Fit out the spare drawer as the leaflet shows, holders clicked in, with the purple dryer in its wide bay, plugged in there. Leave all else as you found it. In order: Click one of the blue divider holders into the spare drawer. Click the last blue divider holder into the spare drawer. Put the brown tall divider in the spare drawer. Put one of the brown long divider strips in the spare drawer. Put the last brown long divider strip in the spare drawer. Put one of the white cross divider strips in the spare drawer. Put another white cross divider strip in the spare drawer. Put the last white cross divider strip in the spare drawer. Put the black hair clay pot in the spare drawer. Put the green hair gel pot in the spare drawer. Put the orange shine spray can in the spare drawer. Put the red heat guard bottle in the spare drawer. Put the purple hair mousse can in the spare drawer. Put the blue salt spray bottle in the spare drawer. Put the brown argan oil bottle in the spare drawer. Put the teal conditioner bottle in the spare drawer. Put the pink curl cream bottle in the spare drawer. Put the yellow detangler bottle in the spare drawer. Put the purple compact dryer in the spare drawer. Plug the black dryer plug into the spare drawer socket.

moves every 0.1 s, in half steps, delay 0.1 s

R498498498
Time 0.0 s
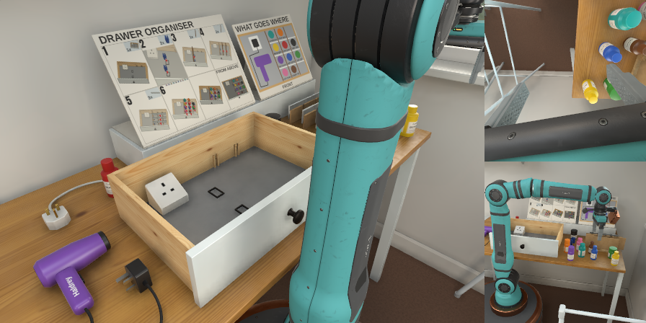C532 R621562442500600500414500551110

B500499503
B498497511
B497493522
B495489533
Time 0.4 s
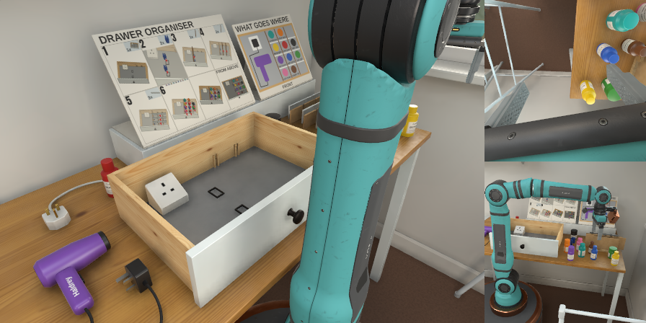C532 R618562444500600500412500548110

B494486543
B493483553
B492481561
B491478568
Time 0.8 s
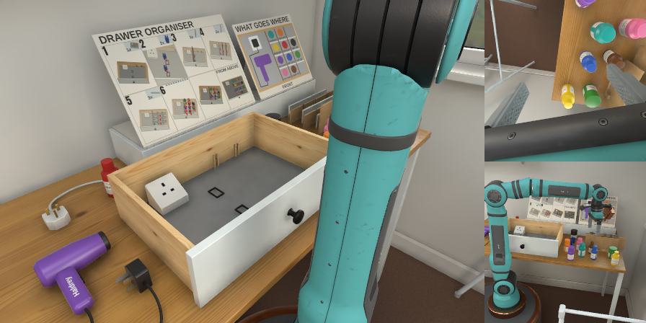C532 R604563450500600500406500534110

B490476574
B490475578
B490475580
B490474580
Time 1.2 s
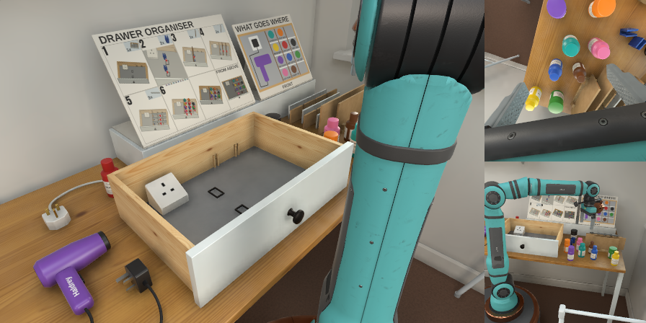C532 R580563455500600500401500512110

B489474579
B490476577
B491477573
B491479567
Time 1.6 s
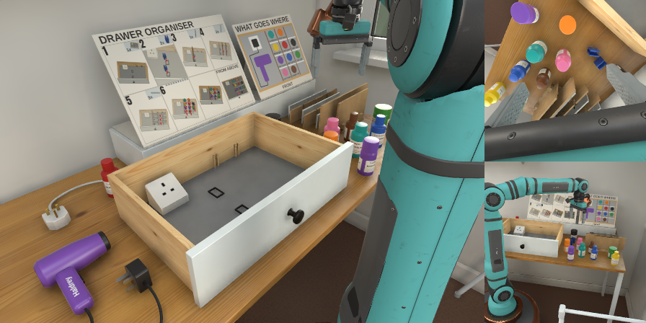C532 R555562455500600500401500489110

B492481559
B493484551
B494487542
B495490531
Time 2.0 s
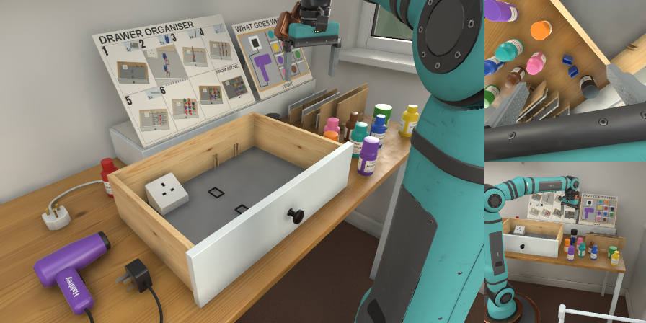C532 R539563452500600500403500474110

B497494520
hold
hold
hold
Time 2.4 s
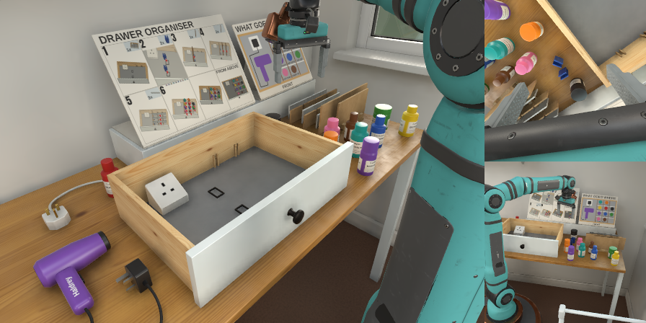C532 R535563451500600500404500470110

hold
R505498509500518500486
R508502521500538500460
R514516538500566500469
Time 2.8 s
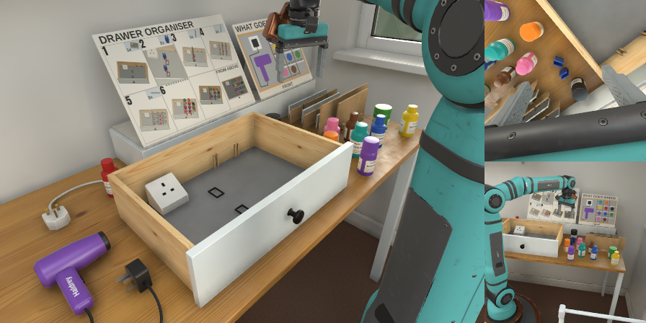C532 R536563452500600500403500478077

R515534546502586500474
R517562548502590500500
R516590544502578500500
R513614533500552500500
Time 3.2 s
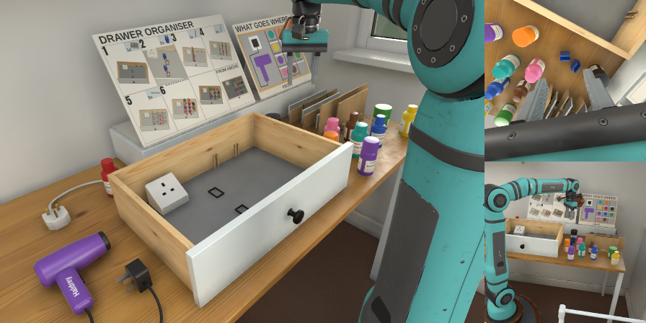C532 R539571459500600500403500523051

R510630523500528500500
R507638513
R503638506
R502618502
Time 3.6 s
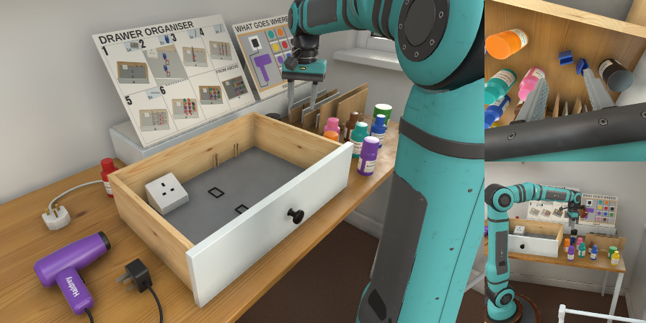C532 R540592463500600500406500535051

R500592500
R500556498
hold
hold
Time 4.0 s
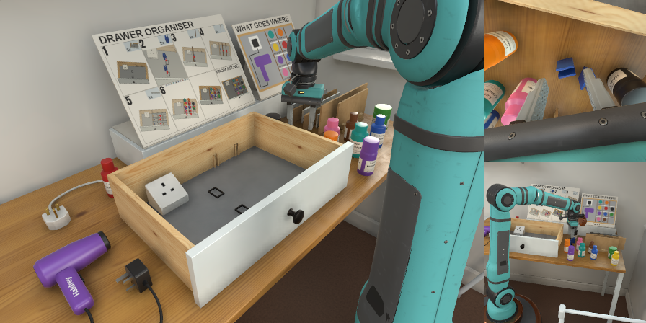C532 R540604463500600500406500534051

hold
R498500498
hold
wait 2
R500496496
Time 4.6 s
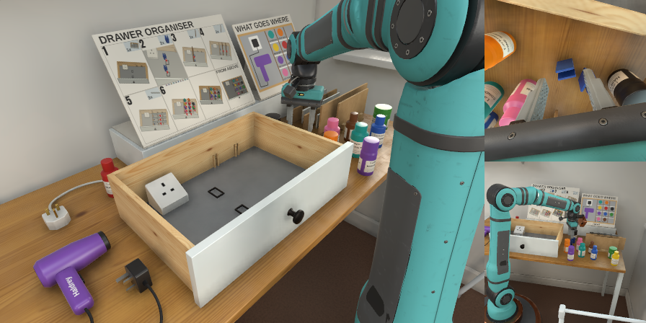C532 R540605463500600500406500534051

R498496496
hold
R498496498
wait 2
R502522500500498500492
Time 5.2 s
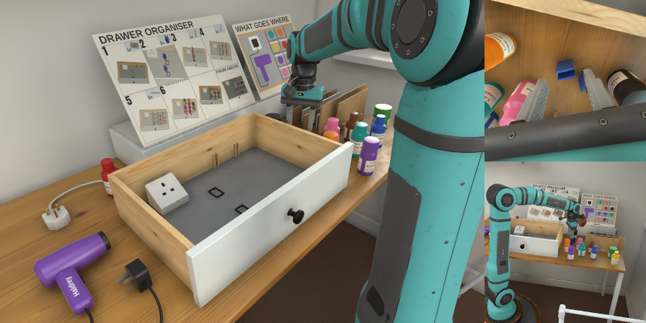C532 R540604463500600500406500534051

R504546502
R504562502
R502562502502498500500
R500544500
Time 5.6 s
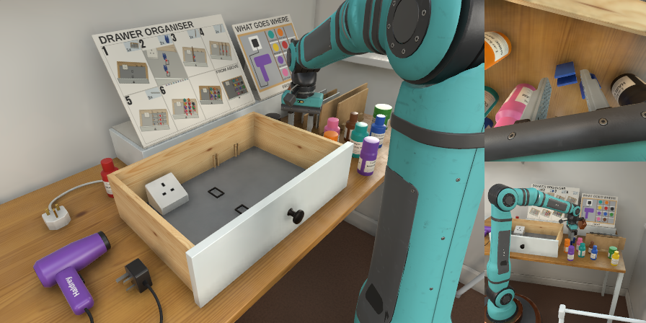C532 R540612463500600500406500534043

R500524498502498500460
R500508498500500500460
R500502498500500498490
R500502498500500498490
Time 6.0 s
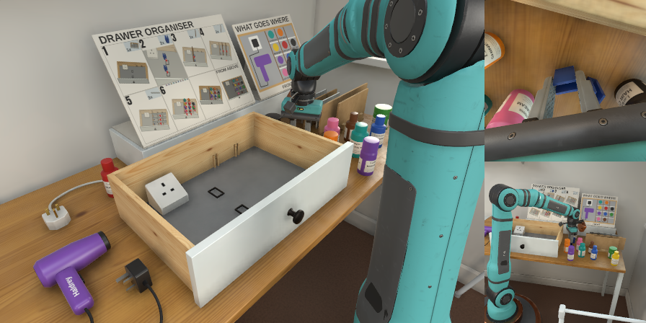C532 R540615463500600500406500533029

R500498498500500500490
R500478498500500500500
R498448498
R493404491
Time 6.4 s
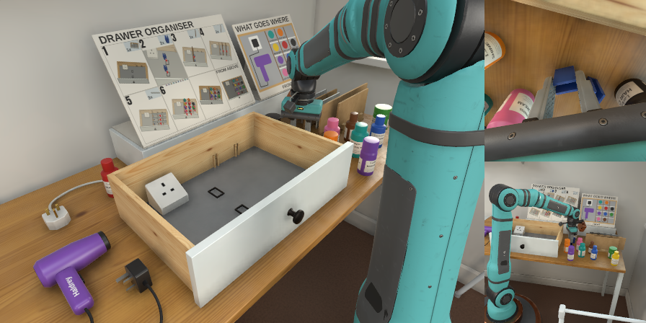C532 R540613463500600500406500533029

R484370482
R465354464500502500500
R445354446500506500500
R423374424498514500500
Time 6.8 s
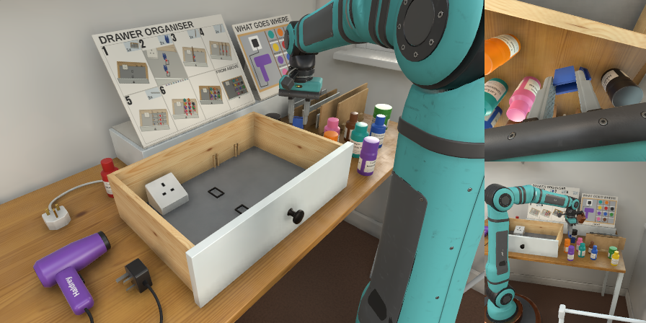C532 R536593459500600501406500534029

R405400406500524500500
R391432392500530500500
R381458383500530502500
R376478379498530502500
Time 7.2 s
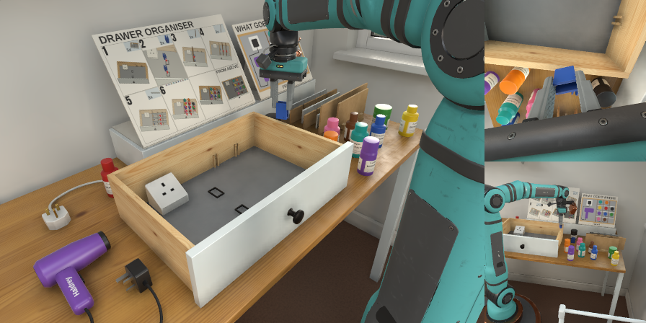C532 R520579444501600501411500547029

R374492376498528502500
R374504376498530502500
R376518377500530502500
R383536383500532502500
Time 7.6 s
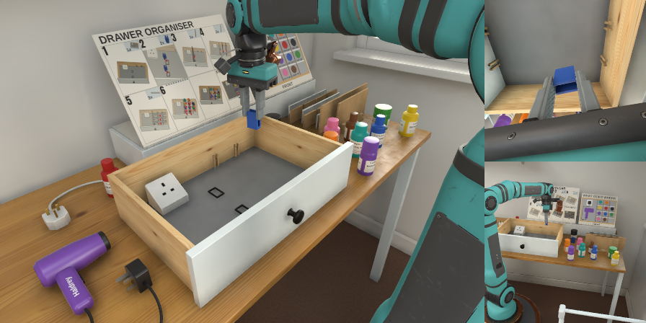C532 R500579426501600501420500560029

R394556393500530502500
R411574412498522502500
R431590431498514502500
R451604451
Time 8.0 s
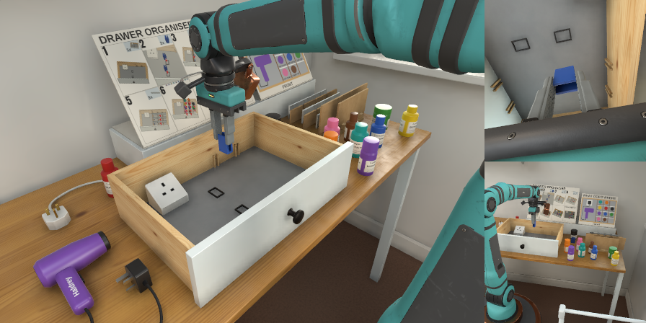C532 R484589411501600501429500570029

R467610464
R482604478
R491588489
R499558494
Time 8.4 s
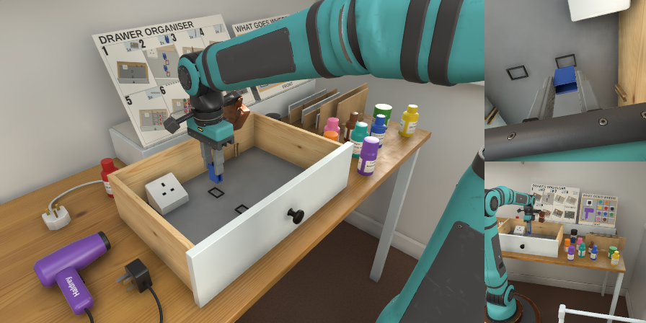C532 R480606407500600500430500571029

hold
hold
hold
hold
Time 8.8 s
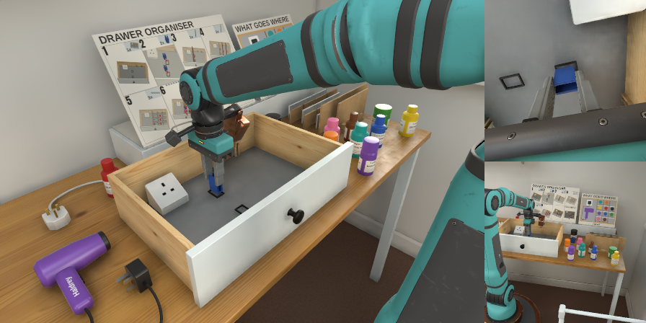C532 R480610407500600500430500571029

R500498500
hold
hold
R502498500
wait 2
R504502502487500505500
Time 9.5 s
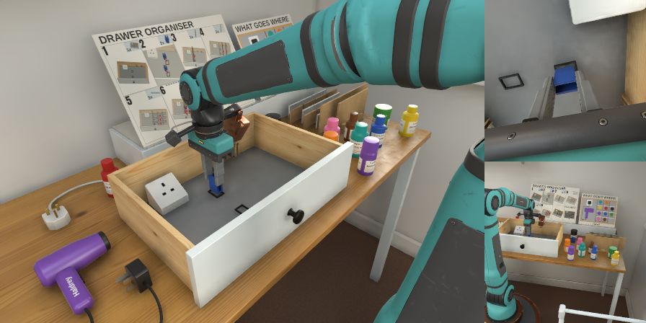C532 R480610407500600500430500571029

R504506504475500507500
R503510506475500505500
R502510504
R502506502
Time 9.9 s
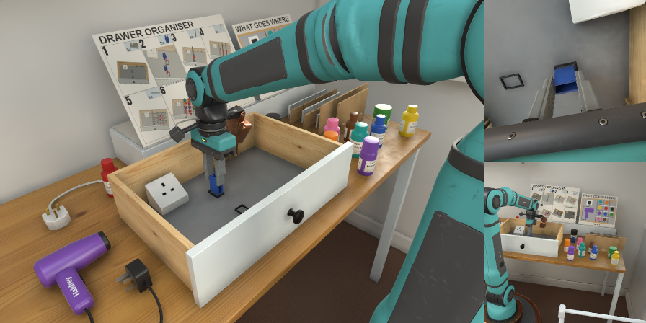C532 R480611408497599489430506571029

R502504504
R501504506
hold
R501506506510500499500
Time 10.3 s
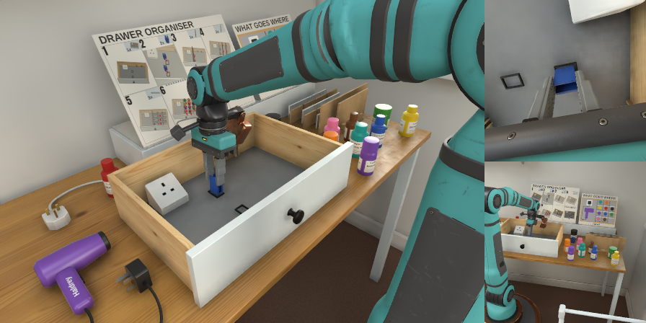C532 R480611408497599487429508570029

R502508504518500498500
R500510500524500497500
R500512496524500497500
R500514496520500498500
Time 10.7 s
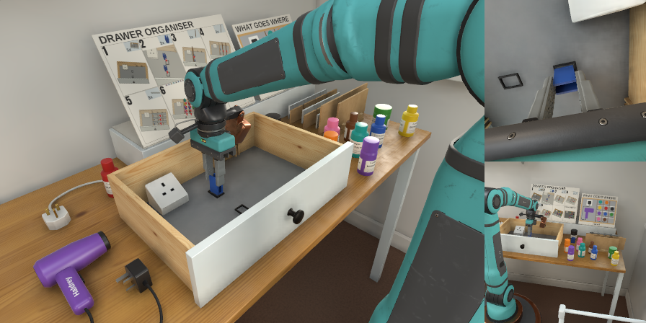C532 R480611408500600495430503571030

R500516496
R502520496
R502524498
R502530498
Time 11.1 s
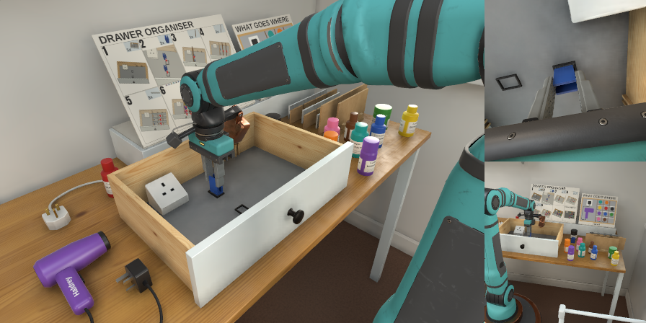C532 R480611407500600500430500571030

R502534498
hold
R502522498500500500490
R502514500500500500490
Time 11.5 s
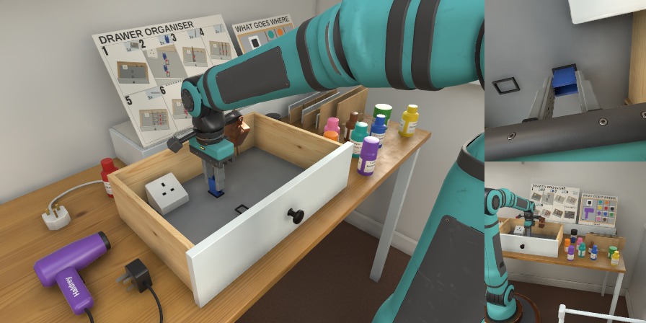C532 R480614407500600500430500571030

R502514500500500500490
R502514498500500500490
hold
hold
hold
R502508498
R502504498
R502498498
R502492498
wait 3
R502494498500500500514
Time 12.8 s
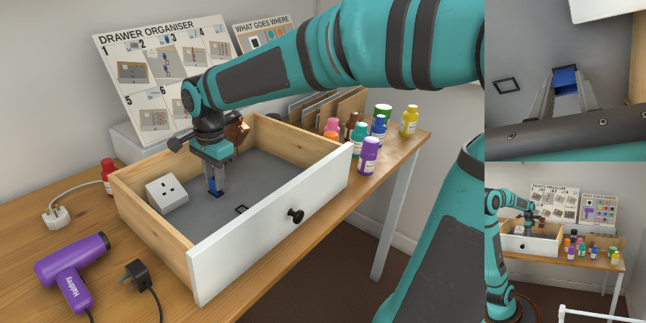C532 R480614407500600500430500571029

R502496498
hold
R502496500
R502474500
